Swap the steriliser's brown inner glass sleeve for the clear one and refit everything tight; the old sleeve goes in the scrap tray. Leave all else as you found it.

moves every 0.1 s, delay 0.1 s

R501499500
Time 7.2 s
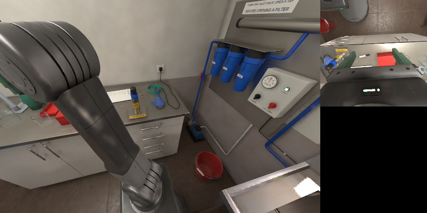C539 R378558339500600500404500471110e457516292

B501502500
B503507500
R501500500 B505514500
B508521500
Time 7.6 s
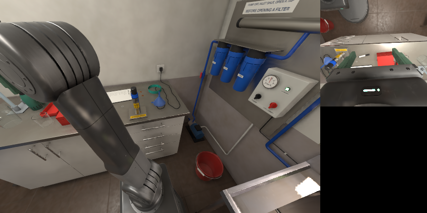C539 R378557339500600500404500471110e457516292

B511528499
B514534499
B516540499
B518546500
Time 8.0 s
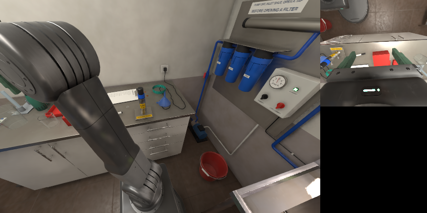C539 R378558339500600500404500471110e459516292

B520551500
B522556499
B524560499
B525563499
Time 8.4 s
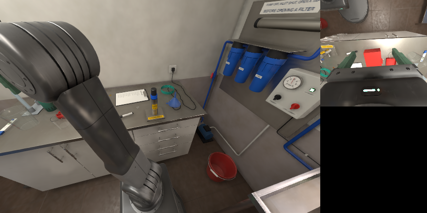C539 R378558339500600500404500471110e460516292

B526564499
B527566499
B527568499
B527568499
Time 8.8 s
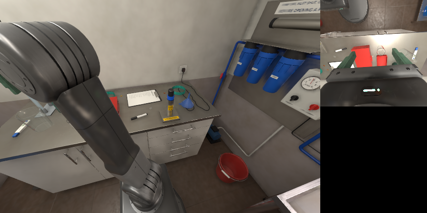C539 R378558339500600500404500471110e461516292

B527567499
B526566499
B525564499
B524561499
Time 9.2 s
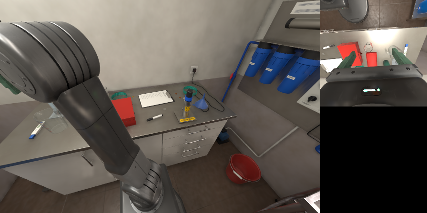C540 R378558339500600500404500472110e461516292

B523558499
B522554499
B520549500
B518544500
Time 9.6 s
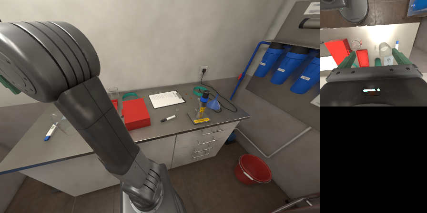C539 R379558339500600500404500472110e460516292

B515538499
B512532499
B510526500
B508519500
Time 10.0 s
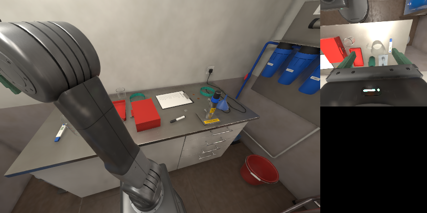C539 R379558339500600500404500472110e459516292

B505511500
B502505500
hold
hold
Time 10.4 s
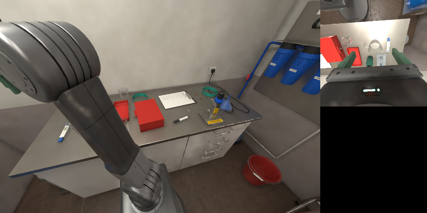C539 R379558339500600500404500472110e457516292

hold
hold
hold
R503500503500501500500
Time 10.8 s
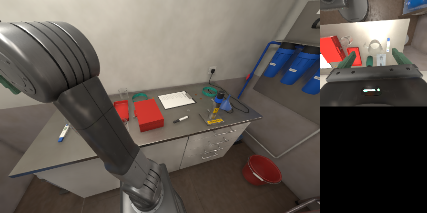C539 R378558339500600500404500472110e457516292

R505501508501502500500
R508503514501503500500
R511504519502504501500
R514506524502505501500
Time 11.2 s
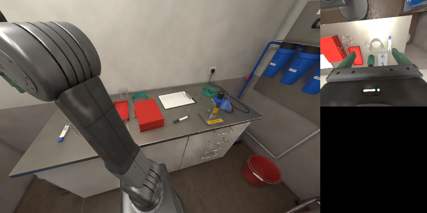C539 R380559343500600501403500475110e457516293

R518507529503507500500
R522508534504508500500
R526509537504509500500
R531510540504510500500
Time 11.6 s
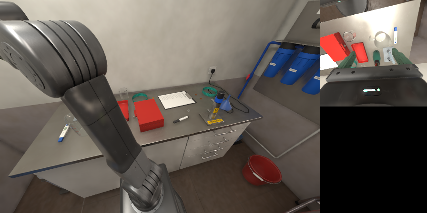C539 R388562356500600506401501485110e459516295

R536512543505511499500
R542513545506511499500
R549513546506512498500
R555514546506513498500
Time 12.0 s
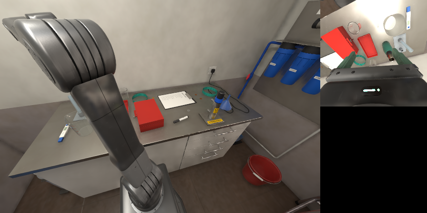C540 R404568375502599512400502501110e463515298

R561515545506513498500
R567515542507513497500
R573514539507514496500
R578515534507514496500
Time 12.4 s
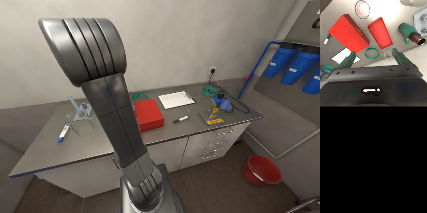C540 R430574394509598520402505521110e468515301

R582516529506513495500
R585515523506513495500
R586515518506512495500
R585514512506511496500
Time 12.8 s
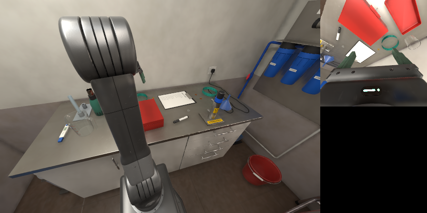C540 R465581406519595525409507540110e474514302

R581513507506509497500
R578511504506506498500
R574510502506504499500
R570508501507503500500
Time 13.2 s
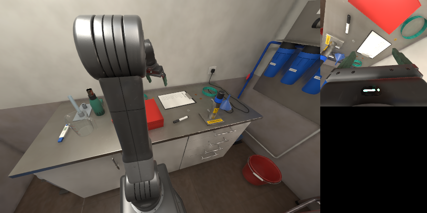C540 R499587410524592530414506551110e480514302

R567506499508502500500
R565503496509501500500
R564501493510501499500
R562499491510502498500
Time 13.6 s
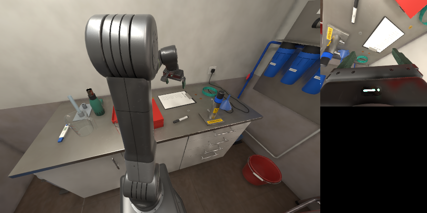C540 R528589409524589540415499553110e485514301

R560498487509503497500
R558497484509503495500
R555496482509503494500
R551495480508504494500
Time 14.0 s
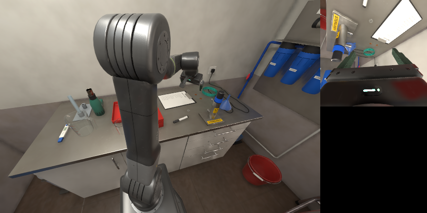C540 R553589404530581550417495556110e489514300

R547495478507504494500
R544494478506504494500
R539494478505504494500
R534495479504504494500
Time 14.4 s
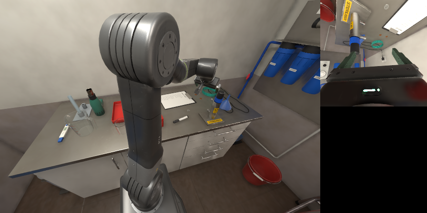C540 R573587395539573556420496560110e491514298

R529495480503503494500
R524496482503503495500
R519496485503503496500
R514497488502502497500
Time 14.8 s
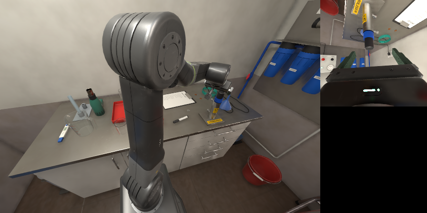C540 R586586387546567558423499563110e493513296

R510498491501502498500
R505498495
R501499498
hold
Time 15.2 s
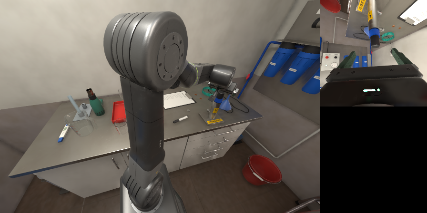C540 R590585384549565558424499565110e493513296

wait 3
R498499500
hold
R498499499
R498499499
hold
hold
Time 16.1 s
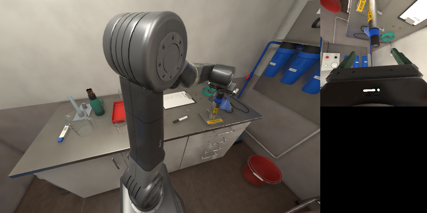C540 R589585384549565558424500565110e493513295

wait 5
R503508507500499499460
R508516515500499499460
R513524522499499500460
R515526524
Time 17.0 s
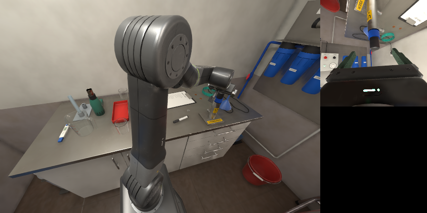C539 R592589388549565558423500564110e496514299

R515526523
R514522519501500499462
R511516514
R508511510
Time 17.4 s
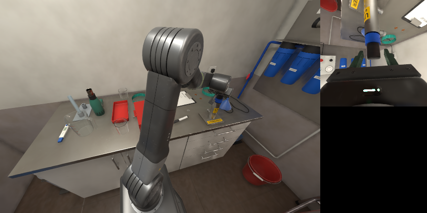C540 R598600397549565558423501564062e505518310

R504505505500500500500
hold
R499499499
R499499499500500500460
R499499500500500500460
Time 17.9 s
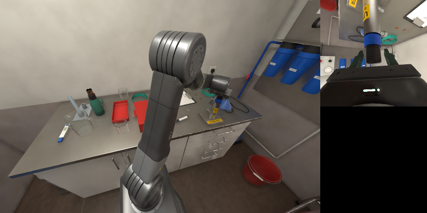C540 R600602400549565558423501564062e508520314

R499499500500500500460
R499499499500500500460
R499499499500500500461
hold
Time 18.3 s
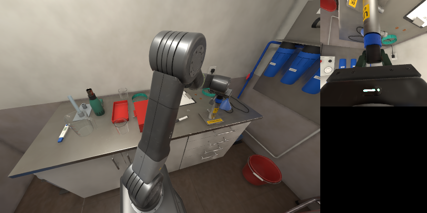C540 R600602400549565558423500564039e508520314

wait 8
R499489498
R499479498
R498473498
R499474500
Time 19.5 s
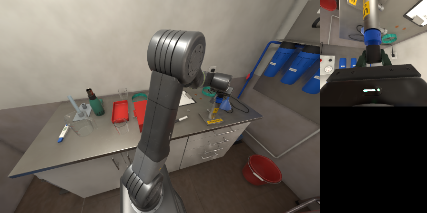C540 R600598399549565558423500564039e507519312

R499468500
R499462499
R498453499
R498446499
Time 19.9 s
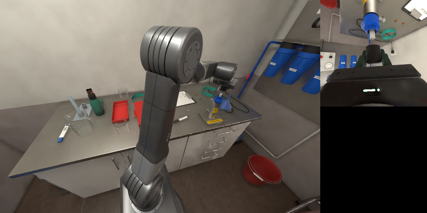C540 R600585399549565558423500564039e504518309

R496443499500499500500
R495442498
R492443497
R489446496500499500500
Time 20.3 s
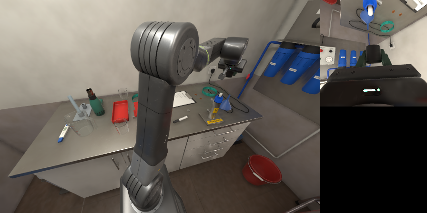C540 R599561399548566558423500563039e500516305

R484456494
R480470492501498500500
R476494490501497499500
R473516489500497500500
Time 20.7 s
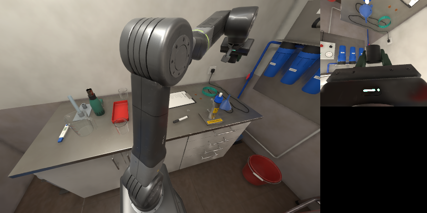C540 R593543397547565559422500562039e496515300

R473535490500497500500
R475546491500497500500
R478552491
R480554492499498500500
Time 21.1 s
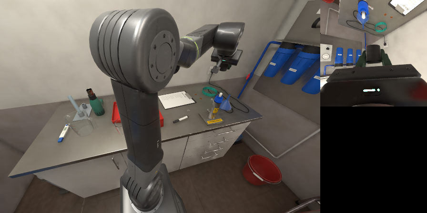C539 R582556393545565562419500559039e490513292

R483554493499498500500
R485554494500498500500
R485555495500498501500
R486555495
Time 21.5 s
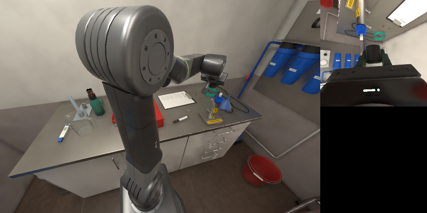C539 R575579390543565562417501556039e488512290

R488555495500499500500
R489555496500498500500
R490556496
R491556497500499500500
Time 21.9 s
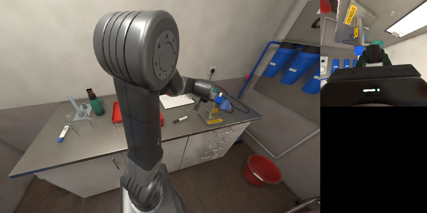C539 R570603388541565563416500554039e491513296

R491556497500499500500
R492556497
R494555497
R496553498
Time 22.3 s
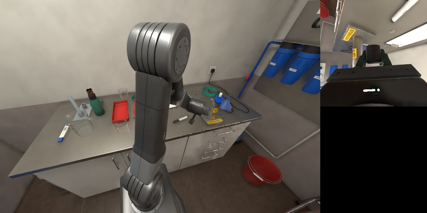C540 R567627387540565564415500553039e500517310

R497546499500499500500
R498536499
R498525499
R498516499
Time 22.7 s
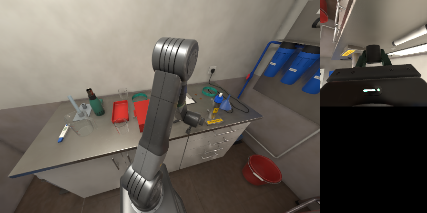C540 R566647386540565564415500552039e510525326

R499508499
hold
hold
hold
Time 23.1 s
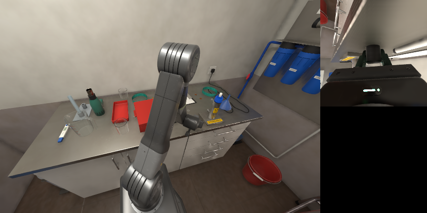C540 R566652386540565564415500552039e512528330

hold
hold
hold
R499499500
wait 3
R500499499500500499521
hold
hold
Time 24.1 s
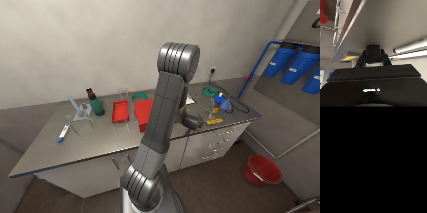C540 R566652386540565564415500553039e512528331

hold
hold
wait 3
R496488496
R494476492
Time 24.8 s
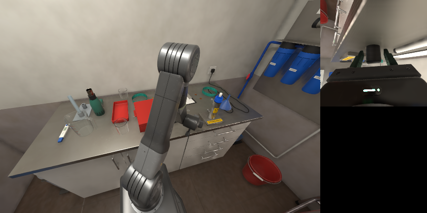C540 R566652386540565564415501553060e512528331

R493468489
R494466490
R496459493
R498454496
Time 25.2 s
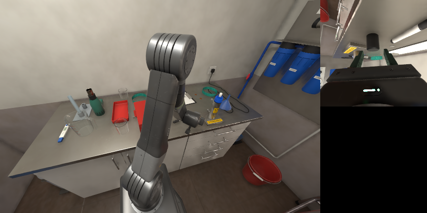C540 R564640383540565564415501553060e505521318

R498459498500500501500
R499467500
R500471499
R502468498499501500476
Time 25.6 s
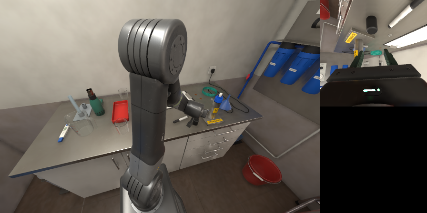C539 R563623382540566564415500553060e495515303

R502459498
R503450499499501500500
R504446499
R507447500500502500500
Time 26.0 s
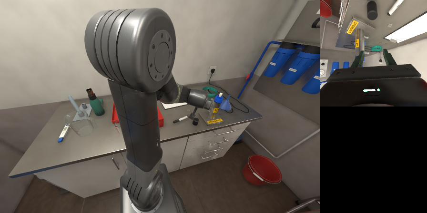C539 R564606381540566563416501554045e488513291

R510447501500502501500
R514449502499503501500
R520451503499503500500
R525458505499504500500
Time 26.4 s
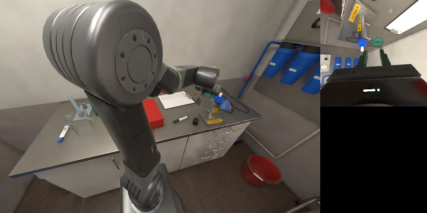C539 R569584382541567561417500556036e483512284

R530473508500504500500
R534492511500504500500
R534514513500504500500
R530530513500504500500
